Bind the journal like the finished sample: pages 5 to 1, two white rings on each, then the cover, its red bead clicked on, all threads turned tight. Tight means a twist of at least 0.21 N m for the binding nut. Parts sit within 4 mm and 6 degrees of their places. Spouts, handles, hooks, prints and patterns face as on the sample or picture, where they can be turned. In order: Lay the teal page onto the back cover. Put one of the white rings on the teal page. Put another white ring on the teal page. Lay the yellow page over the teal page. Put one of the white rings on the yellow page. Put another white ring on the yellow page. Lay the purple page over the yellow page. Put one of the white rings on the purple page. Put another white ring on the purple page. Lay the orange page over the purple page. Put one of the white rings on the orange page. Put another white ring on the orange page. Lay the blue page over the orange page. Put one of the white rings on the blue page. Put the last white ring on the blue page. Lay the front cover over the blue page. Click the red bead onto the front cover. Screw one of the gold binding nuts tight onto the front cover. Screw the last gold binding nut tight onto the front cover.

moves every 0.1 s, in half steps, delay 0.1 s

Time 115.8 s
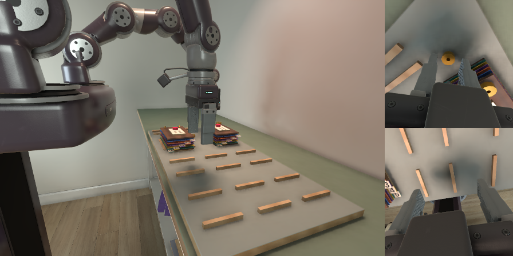C515 R503538363500600500534500406085e474421341 L518556461500600500586500449036e473451438

L498522498500514500500
L498518498
L498510498
hold
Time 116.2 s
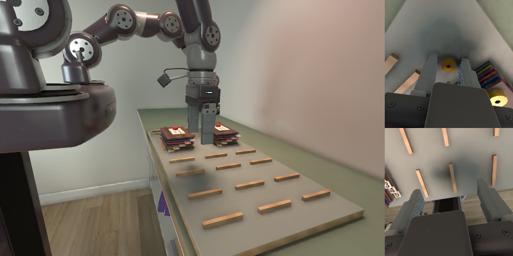C515 R503538363500600500534500406085e474421341 L518561461500600500581500442036e474454439

hold
L500498500500500500464
hold
hold
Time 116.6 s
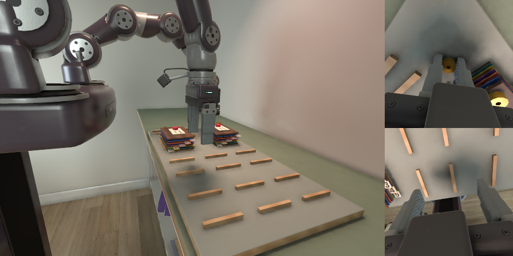C515 R503538363500600500534500406085e474421341 L518561461500600500581500442022e474455439

L498498498
L498496498
L498482498
L498462498
L498432498
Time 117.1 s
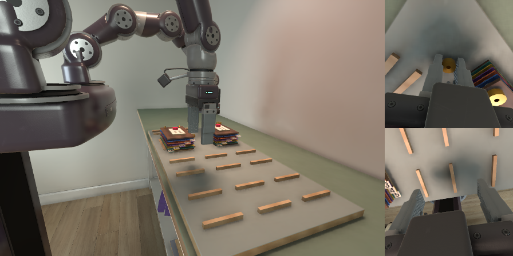C515 R503538363500600500534500406085e474421341 L518559461500600500581500442022e474454439

L496410496500498500500
L485412487500494500500
L469428475500488500500
L447456457500478502500
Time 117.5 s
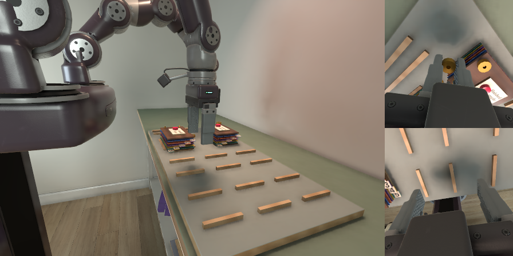C515 R503538363500600500534500406085e474421341 L516542459501600500583500445022e469442436

L430478441498468502500
L419492432498464500500
L415496430500464500500
L416498430500464502500
